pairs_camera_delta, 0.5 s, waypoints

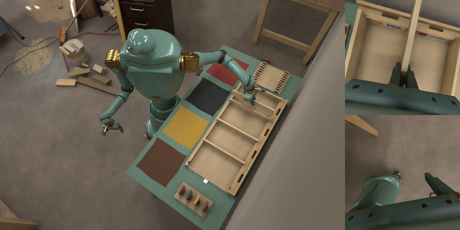R -442 119 1874, 9 45 89, -99 -7 14, 110. L 545 -83 1647, 39 60 69, -57 75 -33, 11. Base. Camera 2396, -9 -45 -89

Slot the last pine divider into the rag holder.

R: position x=+0 y=+0 z=+0 | L: position x=+0 y=+0 z=+0 rotation rx=+0.1 ry=+0.0 rz=+0.0 grip=-11 | base forward=+84 left=-47 turn_left=+0.0
